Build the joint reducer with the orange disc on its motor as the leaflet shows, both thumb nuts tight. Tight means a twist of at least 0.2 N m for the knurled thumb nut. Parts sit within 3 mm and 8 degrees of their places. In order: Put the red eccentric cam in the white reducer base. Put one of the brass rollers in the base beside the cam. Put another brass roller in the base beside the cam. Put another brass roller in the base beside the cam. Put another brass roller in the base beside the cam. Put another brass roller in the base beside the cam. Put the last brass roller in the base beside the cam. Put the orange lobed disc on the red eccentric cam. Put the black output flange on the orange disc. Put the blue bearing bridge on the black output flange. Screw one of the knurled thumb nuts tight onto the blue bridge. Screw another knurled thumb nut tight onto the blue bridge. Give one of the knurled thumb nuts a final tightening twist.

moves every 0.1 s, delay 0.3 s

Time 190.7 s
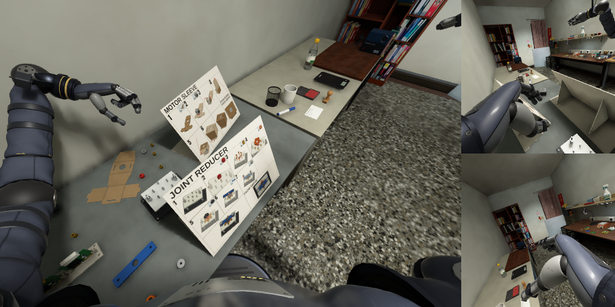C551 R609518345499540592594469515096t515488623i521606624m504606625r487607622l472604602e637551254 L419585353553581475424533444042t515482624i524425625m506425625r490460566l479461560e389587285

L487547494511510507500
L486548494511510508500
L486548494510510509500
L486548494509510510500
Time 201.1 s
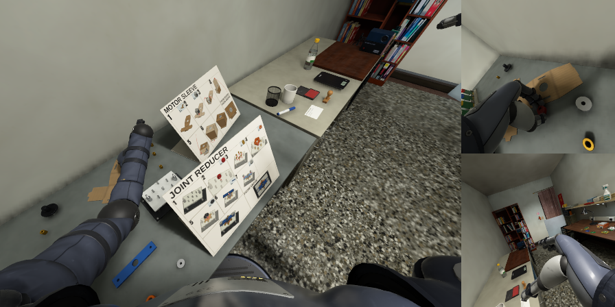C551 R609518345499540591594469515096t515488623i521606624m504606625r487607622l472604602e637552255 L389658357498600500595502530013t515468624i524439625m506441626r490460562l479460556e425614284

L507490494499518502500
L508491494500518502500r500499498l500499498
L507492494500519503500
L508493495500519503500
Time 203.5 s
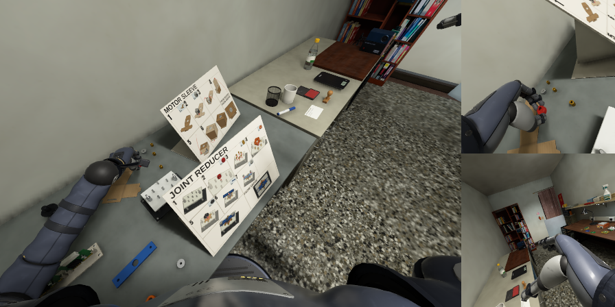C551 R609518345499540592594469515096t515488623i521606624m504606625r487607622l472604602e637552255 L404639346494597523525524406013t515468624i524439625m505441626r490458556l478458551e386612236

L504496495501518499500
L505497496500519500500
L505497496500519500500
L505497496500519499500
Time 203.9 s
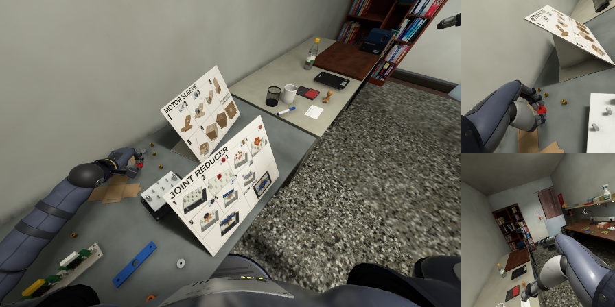C551 R609518345499540592594469515096t515488623i521606624m504606625r487607622l472604602e637552255 L407637344501597525498525403013t515468624i524439625m505441625r490458556l478458551e377601233

L505497495499519499500
L504496496499518500500
L505497496500518500500
L506498496499519500500
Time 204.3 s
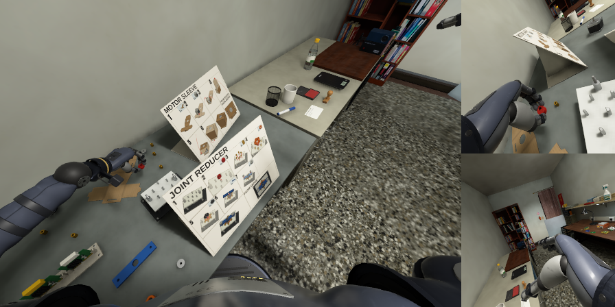C551 R609518345499540592594469515096t515488623i521606624m504606625r487607622l472604602e637552255 L409636342508597524470525408013t515468624i524439625m505441626r490458556l478458551e368587234

L506498496499519500500
L507498496499519500500
L506498495499519501500
L506498495499519501500
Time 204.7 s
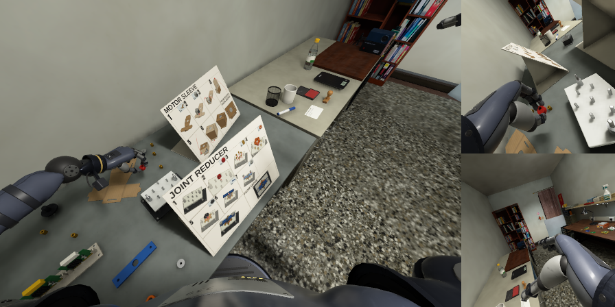C551 R609518345499540592594469515096t515488623i521606624m504606625r487607622l472604602e637552255 L412634340514597520446524420013t515468624i524439625m505441625r490458556l478458551e366580238

L507499496499519501500
L507499496499519502500
L507499496498518502500
L507499496498518502500
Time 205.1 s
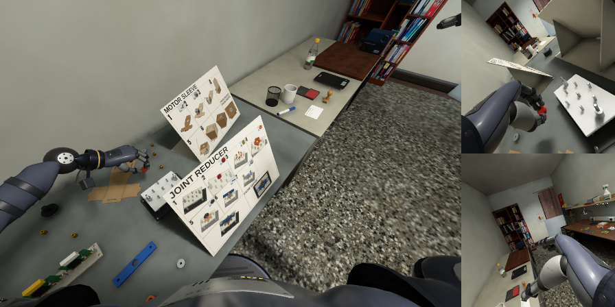C551 R609518345499540592594469515096t515488623i521606624m504606625r487607622l472604602e637552255 L415634337518597514425523438013t515468624i524439625m505441625r490458556l478458551e368585242

L507500495499519502500t500486496r500499500
L507500495499519502500
L507500495499518503500
L507500495500518503500
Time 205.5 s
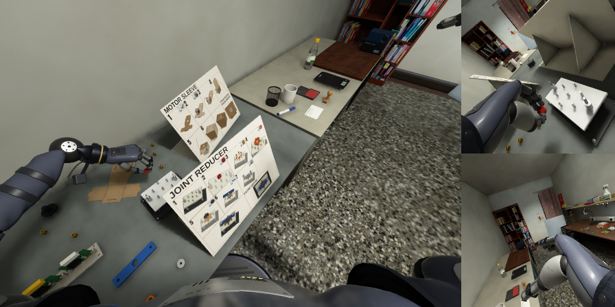C551 R609518345499540592594469515096t515488623i521606624m504606625r487607622l472604602e637552255 L418633335518598507410519462013t515468624i524439625m505441625r490458556l478458551e371589249

L508500495500518503500
L508500495499518503500
L508501495499519503500
L508501495500519503500
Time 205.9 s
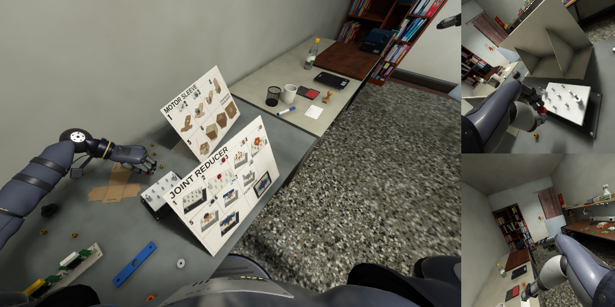C551 R609518345499540592594469515096t515488623i521606624m504606625r487607622l472604602e637552255 L421633332515599501401515493013t515468624i524439625m505441626r490457556l478458551e375591258

L508501494501518503500
L509500494501518503500
L510500494501518503500
L510502493500518502500
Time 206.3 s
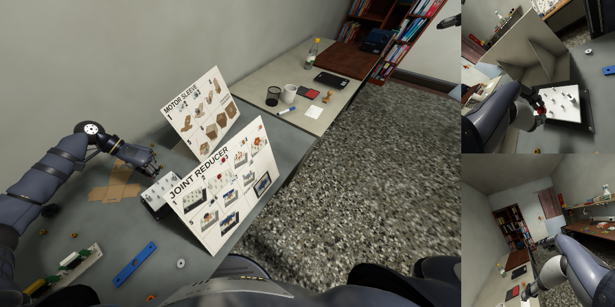C551 R609518345499540592594469515096t515488623i521606624m504606625r487607622l472604602e637552255 L424634330511599498402511518013t515468624i524439625m505441626r490457556l478458551e378592264

L510503493500519502500
L509504493501519502500
L510505493502518502500
L508507494501517502500e504495510
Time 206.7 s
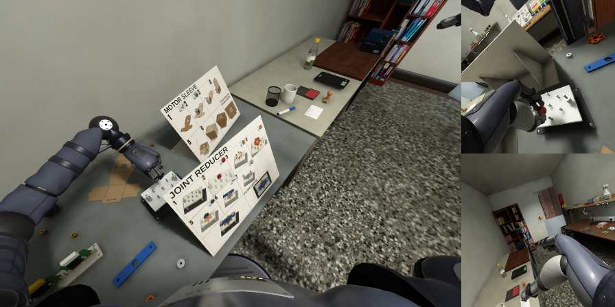C551 R609518345499540592594469515096t515488623i521606624m504606625r487607622l472604602e637552255 L428634328506600496411507544013t515468624i524439625m505441626r490457556l478458551e382593270

L506509495500515501500e502492510
L503510497500510500500e503497507
L501511499500507500500
L500507500
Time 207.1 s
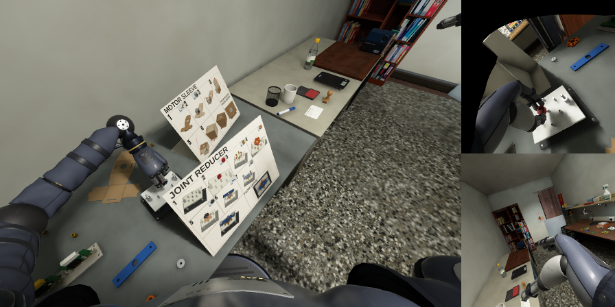C551 R609518345499540592594469515096t515488623i521606624m504606625r487607622l472604602e637552255 L432637325502600497427503568013t515468624i524439625m505441626r490457556l478458551e385593275

L500502500
hold
hold
hold
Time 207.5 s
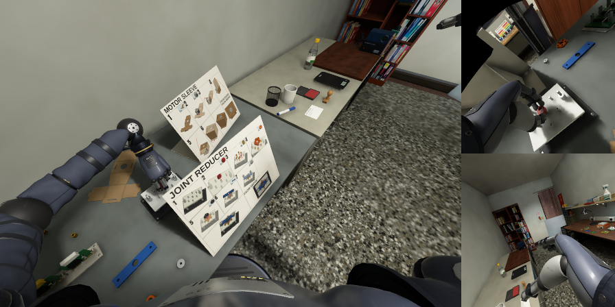C551 R609518345499540592594469515096t515488623i521606624m504606625r487607622l472604602e637552254 L433641324501600497435503576013t515468624i524439625m505441626r490457556l478458551e386592277

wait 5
L499501500500502500500
L498502500500504499500e500496503
L499503501500504499500e499494504
L499504500500502500500e499495503
L500504500e499497501
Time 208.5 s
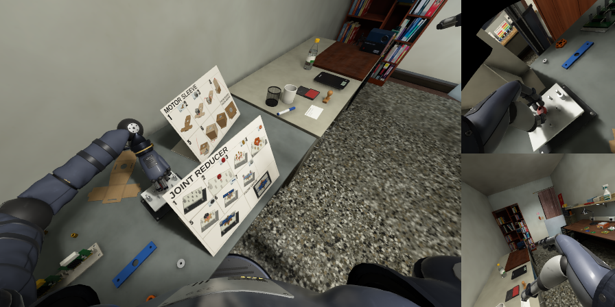C551 R609518345499540592594469515096t515488623i521606624m504606625r487607622l472604602e637552255 L433641324502600497436503577013t515468624i524439625m505441626r490457556l478458551e386593277

L500504500
L500505500
L500505500
L500505500
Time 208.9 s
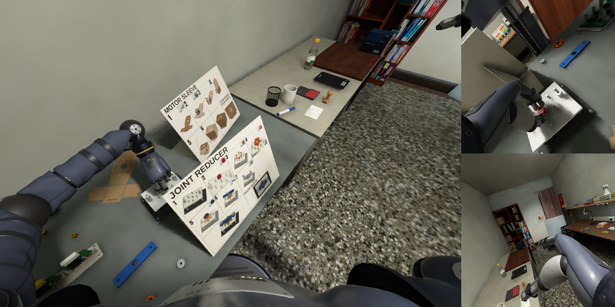C551 R609518345499540592594469515096t515488623i521606624m504606625r487607622l472604602e637551254 L433643324502600497438504579013t515468624i524439625m505441626r490457556l478458551e386591278

L500505500
L500504500
hold
hold
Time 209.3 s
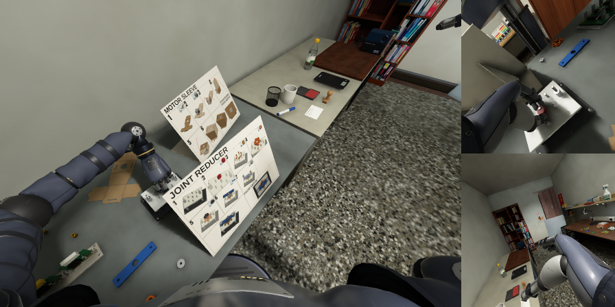C551 R609518345499540592594469515096t515488623i521606624m504606625r487607622l472604602e637551254 L432645324502600497438504579013t515468624i524439625m505441626r490457556l478458551e386591278

Lt500489497i499506498m500506497
L500501500t500496499i500502499m500502499
L500500500t500501500i500499500m500499500
L500498500t500502500i500498500m500498500
L500491500t500503500i500497500m500497500
L499483501500499500500t500504500i500496500m500496500
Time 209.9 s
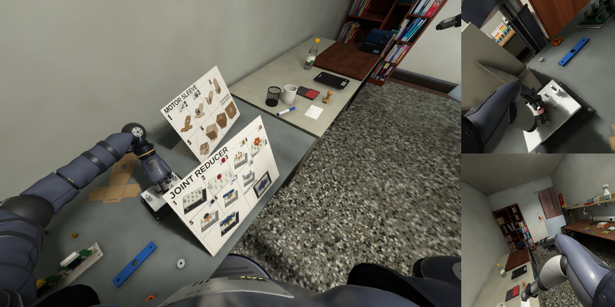C551 R609518345499540592594469515096t515488623i521606624m504606625r487607622l472604602e637551254 L432646324502600497438504579014t515469624i524439625m505441625r490457556l478458551e386592278

L497479504499495499500t500509500i500491500m500489500r500501502l500501501
L495480509498490498500t500507500r500502506l501502505
L491488515497486497500m501493500r500501504l500501504
L488496519496484497500r500501503l500501503
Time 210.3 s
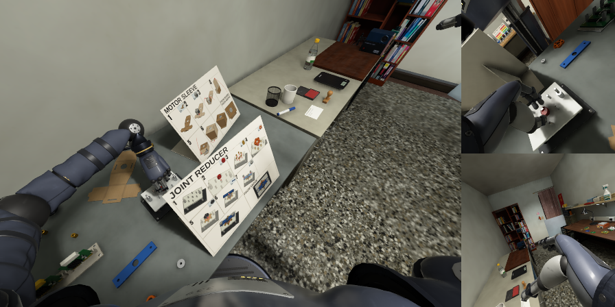C551 R609518345499540592594469515096t515488623i521606624m504606625r487607622l472604602e637551254 L432641325502600497437504578022t515473625i524435625m506437626r490457556l478458551e386590278

L488499520496484496500r500500502l500500502
L490500519497484495500
L490500517497484494500r500500502
L490500516497484494500r500500502l500500502
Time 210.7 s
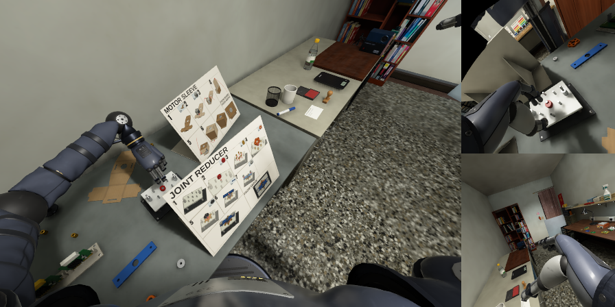C551 R609518345499540592594469515096t515488623i521606624m504606625r487607622l472604602e637551254 L428636331508599493422511562035t515478624i524428625m506428626r490459561l478460555e385589279

L491501515498483495500
L491501515498483495500r500500502
L490500514498483495500l501500501
L491500514499483496500
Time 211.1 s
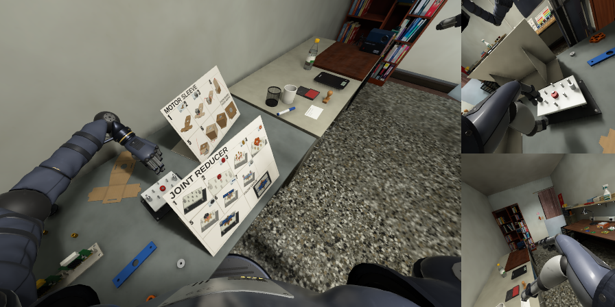C551 R609518345499540592594469515096t515488623i521606624m504606625r487607622l472604602e637551254 L424636339519598491411521540036t515479624i524428625m506428626r490459564l478460558e386589280

L492500514500483497500r500501501l501500501
L492500514500483497500e493499492
L491500514501483498500
L491501514501482499500
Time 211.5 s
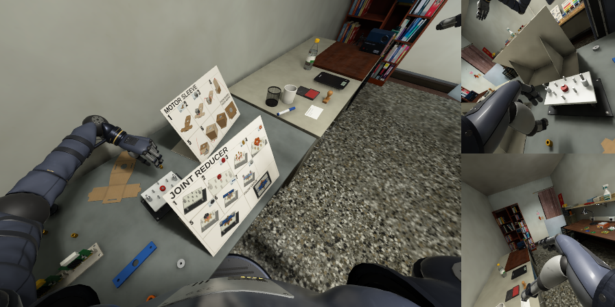C551 R609518345499540592594469515096t515488623i521606624m504606625r487607622l472604602e637551254 L421636346527596495405528515036t515479624i524428625m506428626r490459565l479460559e386590279

L493501513501482499500
L493502513500483501500
L492502513500483502500
L493502514500482502500
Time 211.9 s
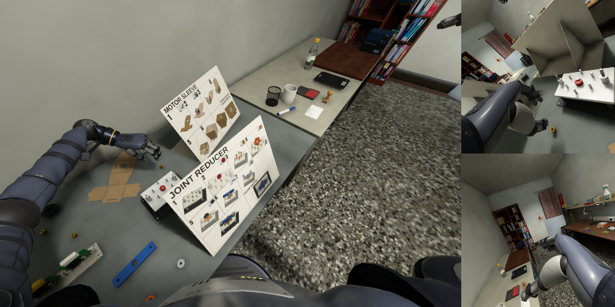C551 R609518345499540592594469515096t515488623i521606624m504606625r487607622l472604602e637552255 L417636352530595503405531489036t515479624i524428625m506428626r490460566l479460559e383590275

L493503514499482503500
L493504514499483504500
L493504514499484505500
L493505514498483505500
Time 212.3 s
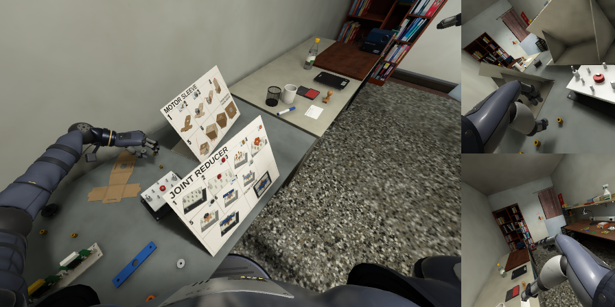C551 R609518345499540592594469515096t515488623i521606624m504606625r487607622l472604602e637552255 L413637359526596510411528464036t515479624i524428625m506428626r490460566l479460559e381591271

L493506515497483504500
L493508515497484504500
L493510516496484505500e501494506
L493513516496483505500e503496508
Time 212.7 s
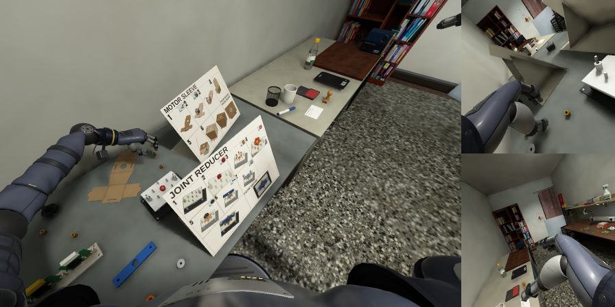C551 R609518345499540592594469515096t515488623i521606624m504606625r487607622l472604602e637552255 L410640365516598512422520441036t515479624i524428625m506428626r490460566l479460559e379590269

L492513516497485504500
L494513514498487502500
L495510511499490501500
L496507508499494501500
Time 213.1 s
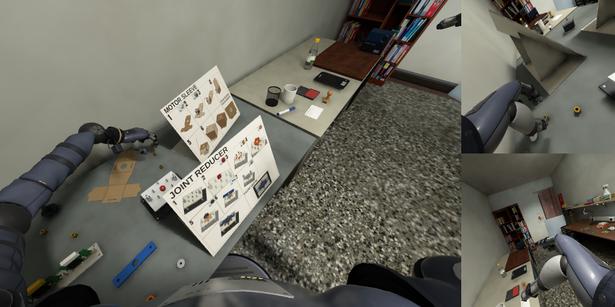C551 R609518345499540592594469515096t515488623i521606624m504606625r487607622l472604602e637552254 L406645372507599509438511422036t515479624i524428625m506428626r490460566l479460559e380589272

L497504505
L498502502500499501500
L500500500
hold
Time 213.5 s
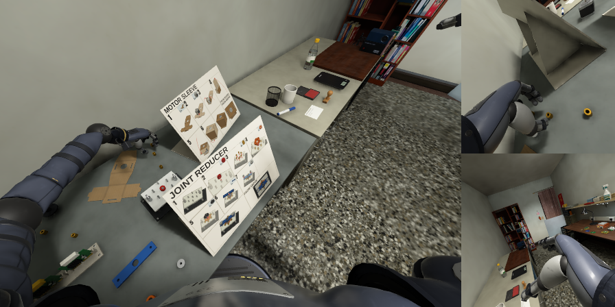C551 R609518345499540592594469515096t515488623i521606624m504606625r487607622l472604602e637552254 L404649376505600507448509415036t515479624i524428625m506428626r490460566l479460559e384590276

hold
hold
L500508500t500494500i500505500m500506500
L500515500
L501519500i500505500m500506500
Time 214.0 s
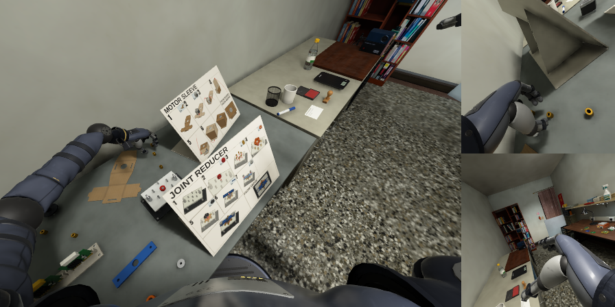C551 R609518345499540592594469515096t515488623i521606624m504606625r487607622l472604602e637552254 L404649377504600507449508415036t515479624i524428625m506428626r490460566l479460559e384590276

L500519500t500495500i500506500m500506500
L500515500t500496500i500505500m500506500
L500510499t500496500i500506500m500506500
L500505499t500496500i500506500m500506500
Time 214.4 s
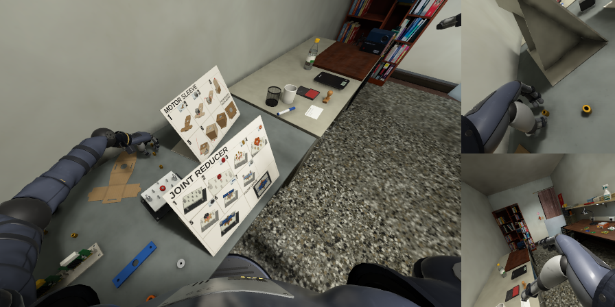C551 R609518345499540592594469515096t515488623i521606624m504606625r487607622l472604602e637552254 L404656377504600507449508415024t515473624i524433625m506434626r490460566l479460559e386592277

Lt500495500i500506500m500506500
Lt500495500i500506500m500506500
Lt500497500i500506500m500506500
Lt500501500i500506500m500501499
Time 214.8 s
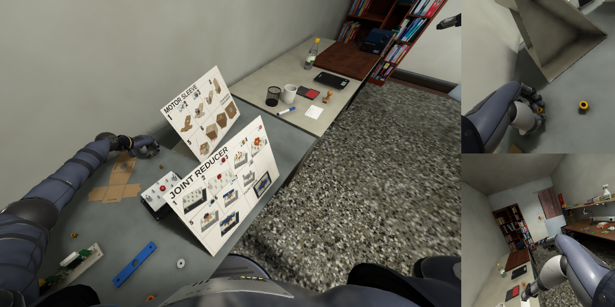C551 R609518345499540592594469515096t515488623i521606624m504606625r487607622l472604602e637552254 L404660376504600507449508415012t515468625i524441626m506442626r490460566l479460559e388594277

Lt500494498i499502499m500503498
Lt501489497i498503498m499504497r500500498l500500498
Lt501486496m499505498r500500497
Lt501490497m499504498l500500497
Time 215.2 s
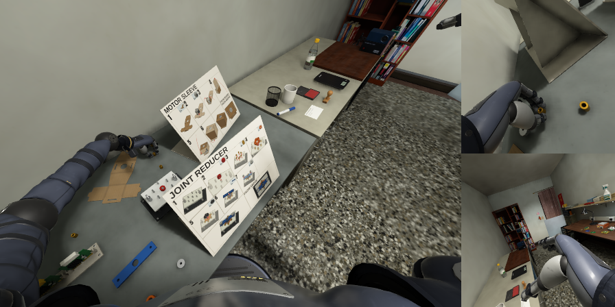C551 R609518345499540592594469515096t515488623i521606624m504606625r487607622l472604602e637552254 L404660377504600507449508415008t515468625i525446626m507445626r490460566l479460559e388594277

L500500500i499505498m500504498r500500497
L500499500t500493498r500500497l501500498
L500492500l501499498
L500483499501499499500r500500497l501499498
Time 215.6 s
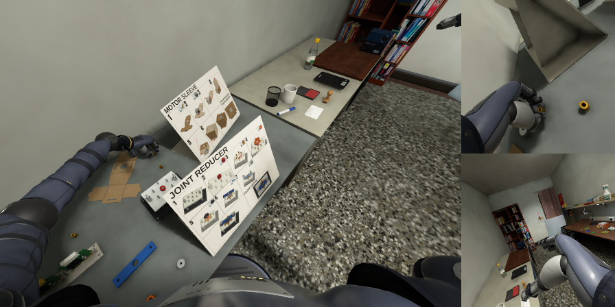C551 R609518345499540592594469515096t515488623i521606624m504606625r487607622l472604602e637552254 L404660376504600507449508415005t515465624i524444626m506445626r490460563l479460557e388594277

L503475491502497498500
L507471481503495498500t500491498r500499497l500500498
L511468472506492497500e468483463
L515468466508490495500t500489497i499505498l500500498
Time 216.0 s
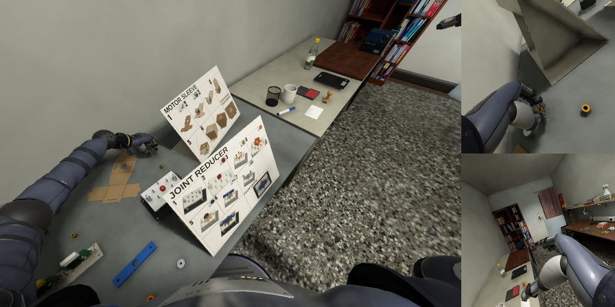C551 R609518345499540591594469515096t515488623i521606624m504606625r487607622l472604602e637552254 L404653375505599509451510414005t515466624i524444626m506446625r491460560l479459554e384592273

L517470462507489495500t501488496i499506498m500505498r499499498l500499498
L519472461504489496500
L521479460498489497500r499499499
L522486459494488499500r500498499
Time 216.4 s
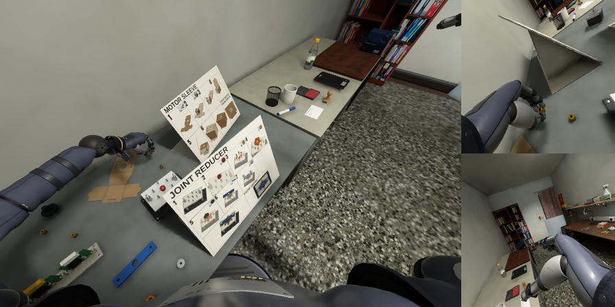C551 R609518345499540592594469515096t515488623i521606624m504606625r487607622l472604602e637552255 L409641364507598519462520410005t515465625i524444625m506446625r491459558l479460552e373586261

L522494458491488500500
L521501458489489501500
L518508463491491501500
L514513470494494501500
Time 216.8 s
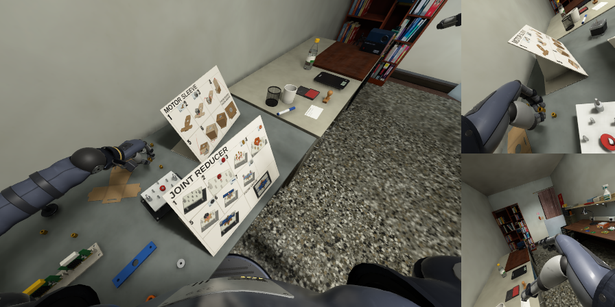C551 R609518345499540592594469515096t515488623i521606624m504606625r487607622l472604602e637552255 L419632345506598518479518404005t515465624i524444626m507445626r490458556l479459551e367581247

L508516483496496500500
L503516495
L500510499
L500503500499500500500
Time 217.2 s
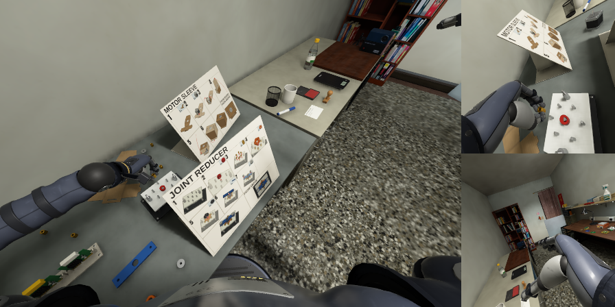C551 R609518345499540592594469515096t515488623i521606624m504606625r487607622l472604602e637552255 L426637330504600507491508401005t515465624i524444626m507445626r490457556l479459551e367582243

hold
hold
hold
hold
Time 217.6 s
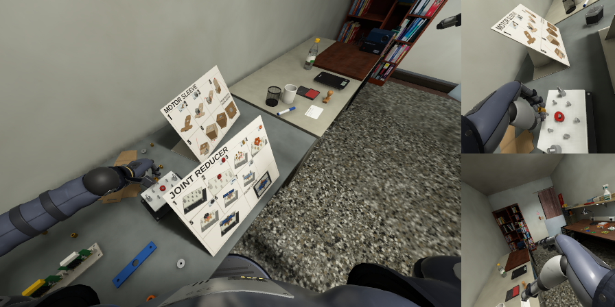C551 R609518345499540592594469515096t515488623i521606624m504606625r487607622l472604602e637552255 L426640330504600506492506401005t515465624i524444626m507445626r490457556l479459551e368584243

hold
L500500500500500501500
L500501499
L500501498500500502500
L499501498
L500502499499500501500
L500504500499500501500
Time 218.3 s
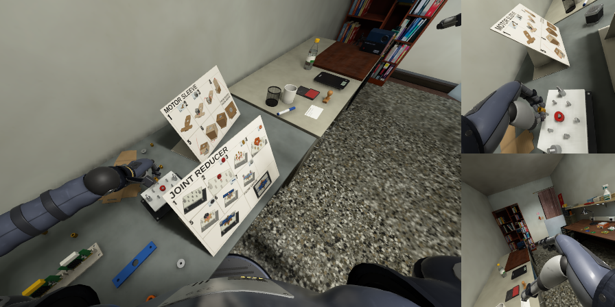C551 R609518345499540592594469515096t515488623i521606624m504606625r487607622l472604602e637552255 L426640330503600506492506401005t515465624i524444626m507445626r490457556l479459551e368584243

L500504500i498507497
L500504500
L500504500
L500505500
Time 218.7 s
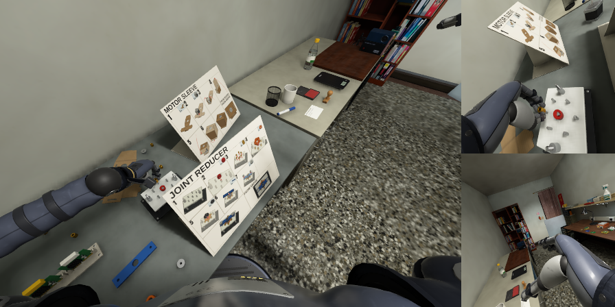C551 R609518345499540592594469515096t515488623i521606624m504606625r487607622l472604602e637552255 L426641329501600505492505400005t515465624i524444626m507445626r490457556l479459551e368585244

L500505500
L500505500
L500505499
L500505499
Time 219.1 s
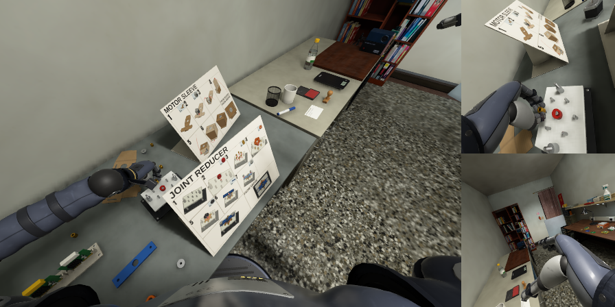C551 R609518345499540592594469515096t515488623i521606624m504606625r487607622l472604602e637552255 L426643329501600505492505400005t515465624i524444625m507445626r490457556l479459551e369586243

L500503500
hold
L500500500
hold
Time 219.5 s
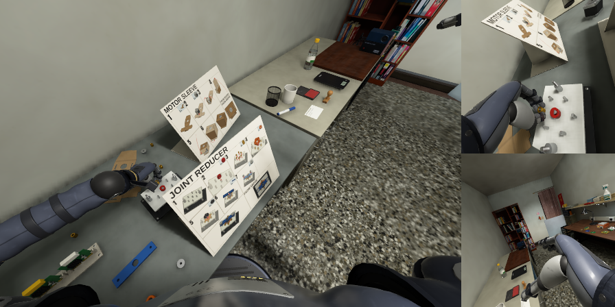C551 R609518345499540592594469515096t515488623i521606624m504606625r487607622l472604602e637552255 L426645329501600505492505400005t515465624i524444625m507445626r490457556l479459551e369587243

hold
L500501500t500494498i499504499m500503499
Lt501500500i500501500m500501500
Lt500501500i500498500m500498500
L500498500t500502500i500497500m500497500
L500491499t500503500i500496500m500496500
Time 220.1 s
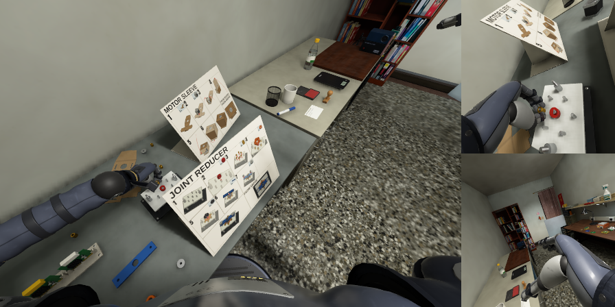C551 R609518345499540592594469515096t515488623i521606624m504606625r487607622l472604602e637552255 L426646329501600505492505400006t515465624i524444626m507445626r490457556l479459551e369587243

L499483501501500500500t500508500i500492500m500489500r500501502l500501501
L496479509502499500500t500512500i500487500m500485500r500503503l501503503
L491479518505499500500t500509500r500502506l500502505
L485487529510498499500r500501504
